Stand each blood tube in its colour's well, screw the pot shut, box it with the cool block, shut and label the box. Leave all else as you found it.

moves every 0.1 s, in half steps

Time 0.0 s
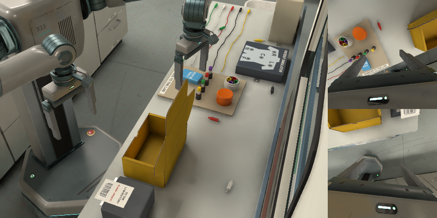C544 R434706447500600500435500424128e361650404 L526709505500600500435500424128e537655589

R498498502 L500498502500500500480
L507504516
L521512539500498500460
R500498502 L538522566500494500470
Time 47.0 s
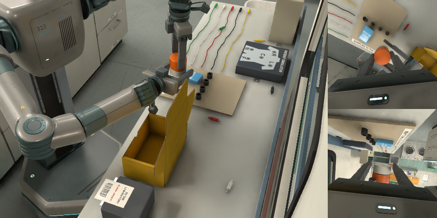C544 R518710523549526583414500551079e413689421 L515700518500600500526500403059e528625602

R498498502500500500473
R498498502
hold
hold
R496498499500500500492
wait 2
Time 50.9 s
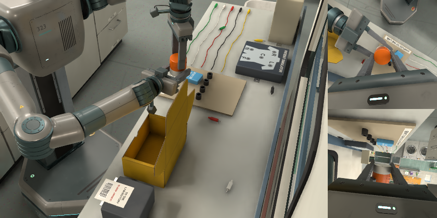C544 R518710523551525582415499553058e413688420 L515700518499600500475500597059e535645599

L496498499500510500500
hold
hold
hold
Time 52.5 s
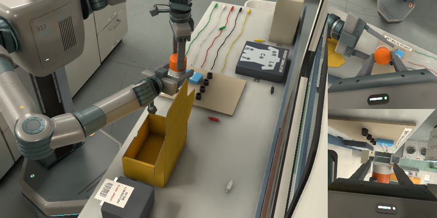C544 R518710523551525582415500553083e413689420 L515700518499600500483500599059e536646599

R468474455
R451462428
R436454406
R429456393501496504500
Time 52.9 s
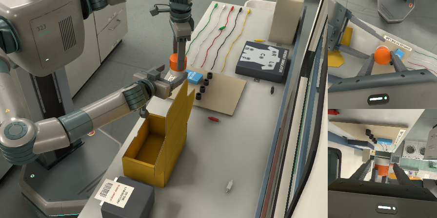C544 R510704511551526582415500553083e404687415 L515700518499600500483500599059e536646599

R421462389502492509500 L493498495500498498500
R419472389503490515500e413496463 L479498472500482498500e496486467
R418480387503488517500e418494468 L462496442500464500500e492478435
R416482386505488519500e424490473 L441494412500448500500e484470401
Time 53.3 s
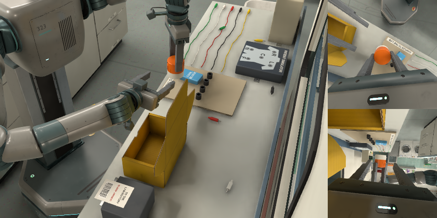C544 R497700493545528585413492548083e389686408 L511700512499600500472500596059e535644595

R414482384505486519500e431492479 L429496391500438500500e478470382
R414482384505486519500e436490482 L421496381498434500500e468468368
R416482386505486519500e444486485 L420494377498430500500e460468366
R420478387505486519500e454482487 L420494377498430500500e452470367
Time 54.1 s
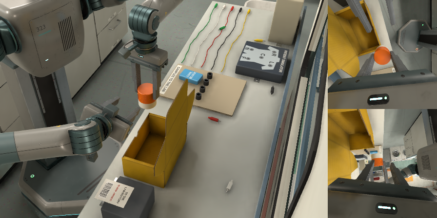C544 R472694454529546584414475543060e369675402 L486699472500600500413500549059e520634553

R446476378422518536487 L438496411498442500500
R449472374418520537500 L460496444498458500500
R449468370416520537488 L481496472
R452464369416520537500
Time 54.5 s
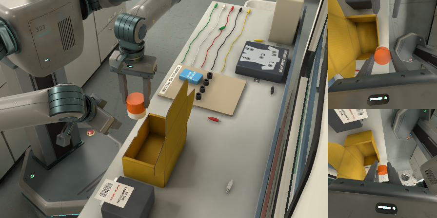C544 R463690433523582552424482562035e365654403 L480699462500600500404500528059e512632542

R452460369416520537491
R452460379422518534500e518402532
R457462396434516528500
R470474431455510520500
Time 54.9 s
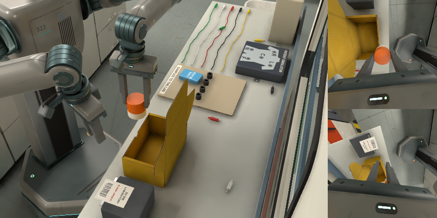C544 R456684413510599512433497574026e366638408 L480699462500600500404500528059e512632542

hold
hold
hold
R501496504498500500500
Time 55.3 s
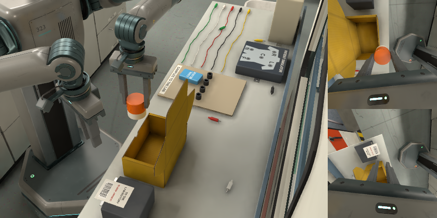C544 R455683410506600506434500575026e367635409 L480699462500600500404500528059e512632541

L499498504
hold
hold
R501500506 L501498504
R503500507 L501498506
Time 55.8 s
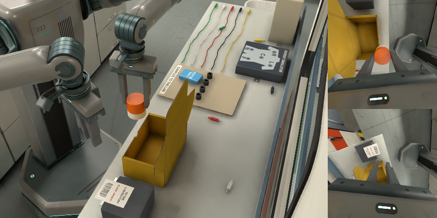C544 R455683410507600505434500575026e367635410 L480699462500600500404500528059e512632542

L501498506
hold
hold
hold
B500498502
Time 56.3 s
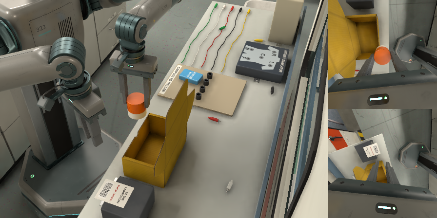C544 R455683411507600505434500575026e368635410 L480699463500600500404500528059e512632542

B501491507
R499498504 B501480515
B502469523
B503459529
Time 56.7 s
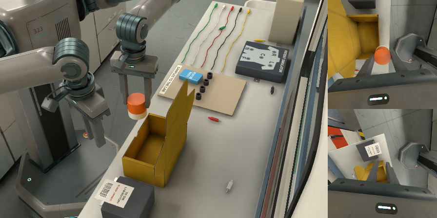C544 R458683409506600505431500572026e369635403 L480699462500600499403500524059e509632541

B504451535
B505444541
B505439546
B506436548
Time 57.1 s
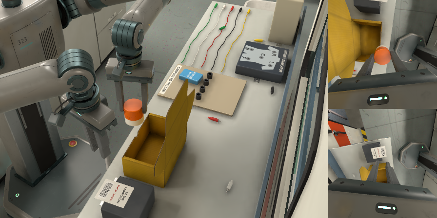C544 R462683399506600506423500564026e375635384 L478699454500600500401500512059e497632538

B506434549
B507433549
B506434549
B506438547
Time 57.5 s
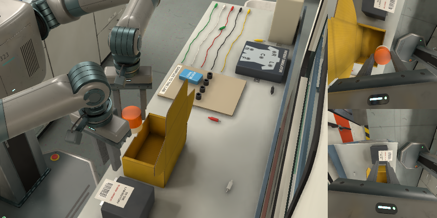C544 R469683389505600507414500552026e386635362 L477699446500600500400500498059e484632531

B505443543
B504449537
B503457532
B503466525
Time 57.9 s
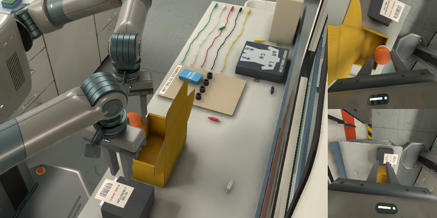C544 R476683382504600508409500542026e397634346 L477699440500600500401500486059e475632526

B502476518
B501487510
hold
hold
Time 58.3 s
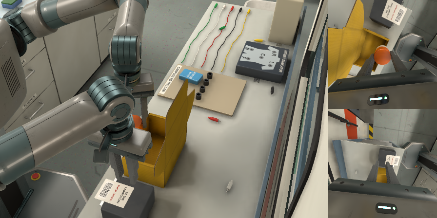C544 R479683381504600508408500538026e401634341 L478699438500600500401500483059e472632524

hold
hold
hold
hold
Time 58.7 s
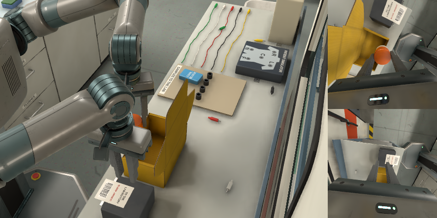C544 R479683381504600508408500538026e400635341 L478699438500600500401500483059e472632524

hold
hold
L512502502500464500500
L523506498500428500500
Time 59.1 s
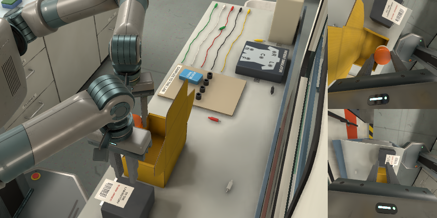C544 R479683381504600508408500539026e400635341 L478699438500600500402500479059e472632523

L533510496500396500500e493490484
L536510495500382500500e491486484
R498498502 L535508497500380500500e491486484
L533510496498388500500e493492482
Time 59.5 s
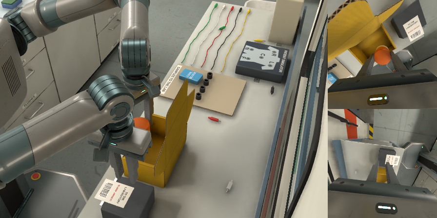C544 R479683381504600508408500538026e400635341 L484701437500600500433500426059e471630521

L531530496498420500500e501510482
L527558495e511532484
L521590496e519552483
L513610496e523564484
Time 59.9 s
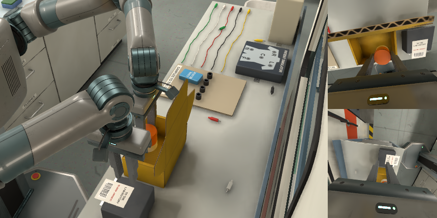C544 R478683381504600508408500539026e400635341 L489709436500600500462500408059e472633519

L504608499e521560488
L500592502
L498574502
L497558504
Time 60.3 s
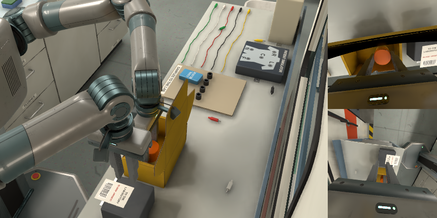C544 R479683381504600508408500538026e400635341 L490726435500600500462500408059e475641518

L498538502
hold
hold
hold
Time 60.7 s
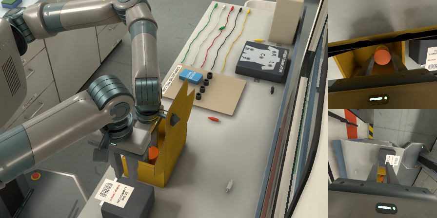C544 R479683381504600508408500539026e400635341 L490731435500600500462500408059e476644518

L499500504500500500510
L499500504500500500508
hold
hold
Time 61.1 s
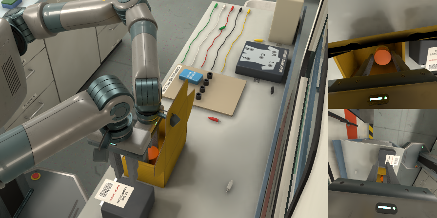C544 R479683381504600508408500539026e400635341 L490731435500600500462500408067e476644518

L498492502
L498468502
L499436504
L500402512e486452510
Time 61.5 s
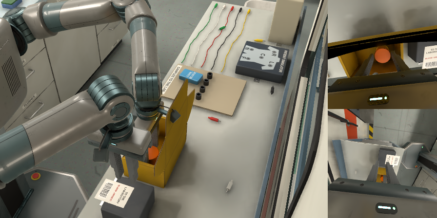C544 R479683381504600508408500538026e400635341 L490726435500600500462500408067e475642518

L501386527e483440523
L508404563
L516438601
L522470628
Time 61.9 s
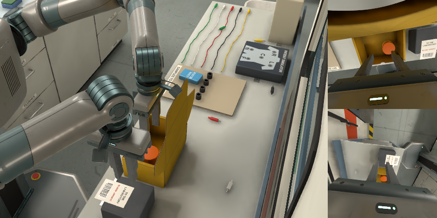C544 R478683381504600508408500539026e400635341 L492711446500600499462500408067e473633527

L526486641e504496627
L525494645e498498626
L523494645e493500625
L523496645e489508624
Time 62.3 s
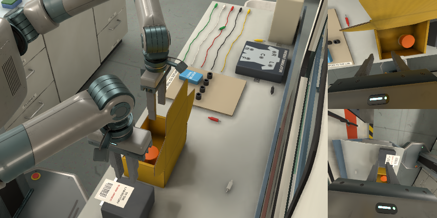C544 R479683381504600508408500539026e400635341 L496710469500600499462499408067e473632549

L528500644502502500500e485516621
L534506641502504500500e482520615
L543512638502506500503e482528606
L550518636502506500500e481532598
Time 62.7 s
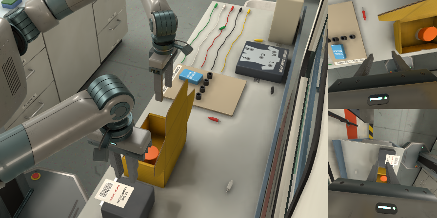C544 R479683381504600508408500538026e400635341 L502711492500600499460499409070e470635569

L554524632500506500500e483540588
L559528629500506500500e483540580
L561532628500506500503e482540572
L564532626502506500500e482538562
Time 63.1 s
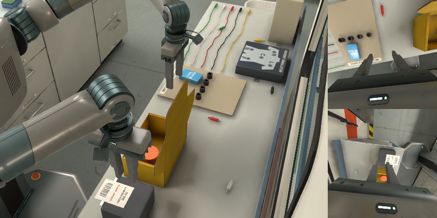C544 R479683381504600508408500538026e400635341 L513716513500600499456499410073e467641584

L564532626502506500500e483540556
L564532626502508498500e484538550
L562532624e486536544
L556530612500506498500e487528534
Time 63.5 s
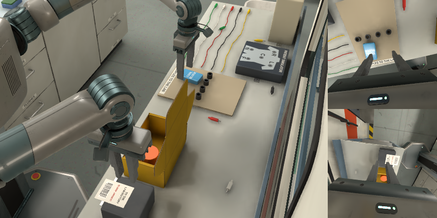C544 R479683381504600508408500538026e400635341 L523722534499600499453499412073e464647593

L547524596500506498503e491524525
L529514562e498518512
hold
L502500509
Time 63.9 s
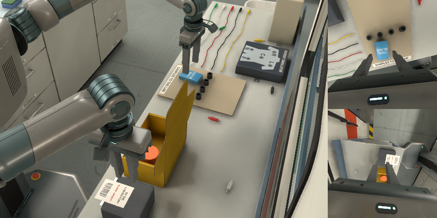C544 R479683381504600508408500539026e400635341 L529725544500600499451499413076e462650597

hold
hold
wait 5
L499496496
hold
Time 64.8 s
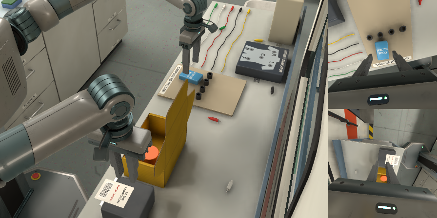C544 R479683381504600508408500538026e400635341 L529725544500600500451500413076e462650598

hold
hold
L498514498
L500530498
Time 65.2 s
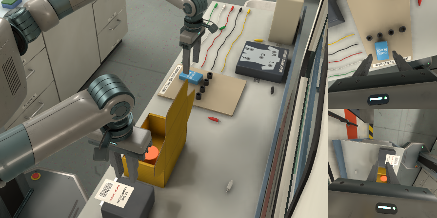C544 R479683381504600508408500538026e400635341 L529725543500600500451500413076e462650597

L500548500
L502556500
L500556500
L498546500
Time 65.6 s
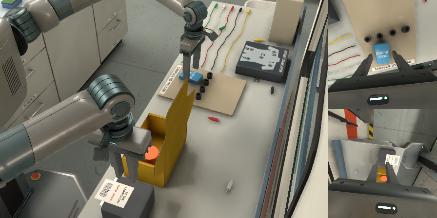C544 R479683381504600508408500539026e400635341 L529734543500600500451500413076e463654597

L496530499
hold
hold
hold
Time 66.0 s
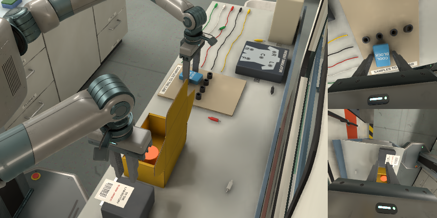C544 R479683381504600508408500538026e400635341 L529738543500600500451500413076e464656597

L498498500500500500474
hold
hold
hold
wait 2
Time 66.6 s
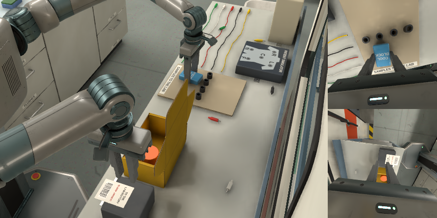C544 R479683381504600508408500539026e400635341 L529738543500600500451500413055e464656597

L498468500e501482492
L496436497e500468490
L491400484e499452485
L478386465
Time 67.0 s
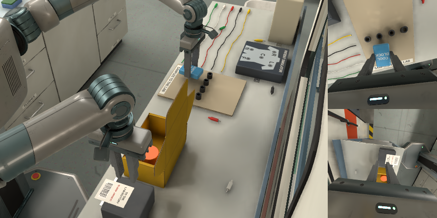C544 R479683381504600508408500538026e400635341 L529728542500600499451500413055e463652597

L462400434502496500500
L447428404502492500500
L435456384500488500500e518462450
L430470375500486500500e521464443
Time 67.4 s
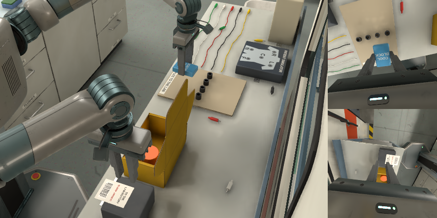C544 R479683381504600508408500539026e400635341 L521716527501600500455501411055e464645592

L429474372500484500500e523466435
L429474372500486502500e524466427
L429476370498490502500
L431478371
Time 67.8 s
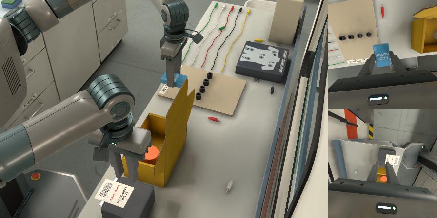C544 R479683381504600508408500538026e400635341 L509713505500600500462500408055e467638581

L434480367
L440484366e526476397
L449490362e526480385
L457498360500500500500e523484376
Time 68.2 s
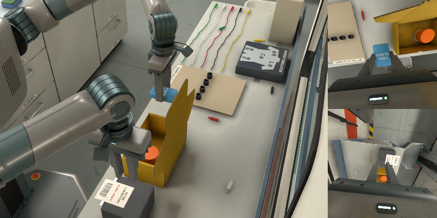C544 R479683381504600508408500538026e400635341 L500710483500600500462500407055e471634566

L466502357e521492370
L472506360e517500367
L477506375e513506380
L481506397e509512400
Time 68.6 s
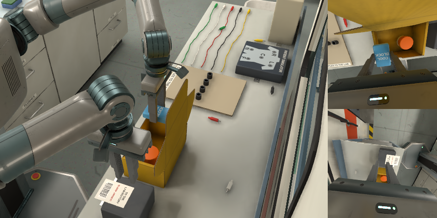C544 R479683381504600508408500538026e400635341 L496712461500600501462501407055e474633544

L488502435e504508436
L494500468
hold
hold
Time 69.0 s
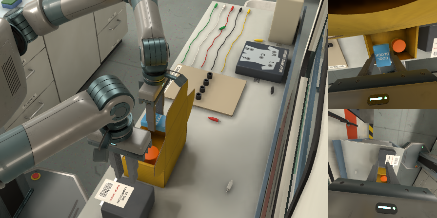C544 R479683381504600508408500539026e400635341 L495712454500600500462500407055e474633537

hold
hold
hold
hold
L497498506
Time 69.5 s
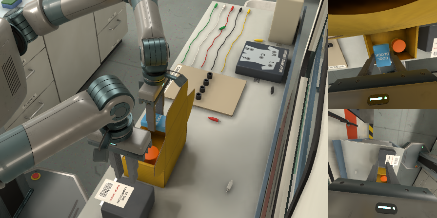C544 R479683381504600508408500539026e400635341 L495712454500600500462500407055e474633536

hold
L499498506
hold
hold
hold
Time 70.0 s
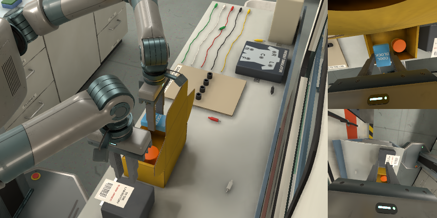C544 R479683381504600508408500539026e400635341 L495712455500600500462500407055e474633537

L511522496
L522548490498498500500
L522586490
L518606493e520562479
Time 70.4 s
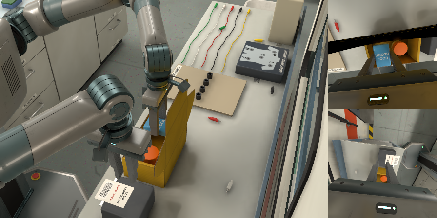C544 R478683381504600508408500539026e400635341 L497719453500600500463500407055e476638535

L509606498e517558483
L502590500
L500572502
L498558502
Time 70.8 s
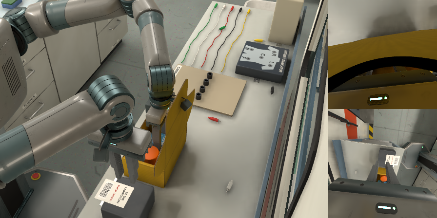C544 R479683381504600508408500538026e400635341 L499735453500600500463500407055e478646533

L500538502
hold
hold
hold
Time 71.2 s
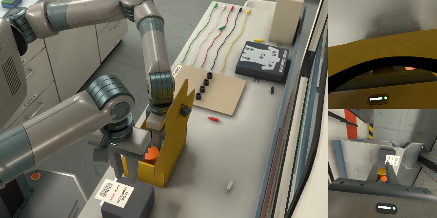C544 R478683381504600508408500539026e400635341 L499740453500600500463500407055e479649533

L498500502500500500510
L498500502500500500507
hold
hold
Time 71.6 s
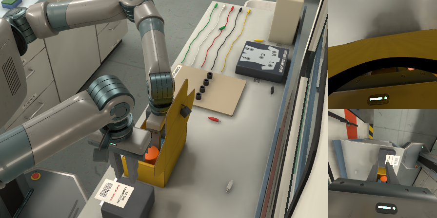C544 R479683381504600508408500539026e400635341 L499740453500600500463500407062e479649533

L495482503
L491456506
L486420508e490458512
L482390509e483438513
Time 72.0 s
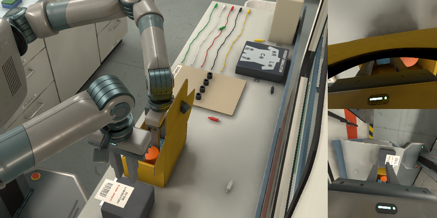C544 R479683381504600508408500538026e400635341 L498735453500600500463500407062e478646534

L479372514498504500500e479430523
L479366523496512497500e477432536
L482372539489528496491e479444569
L487380559479550492500
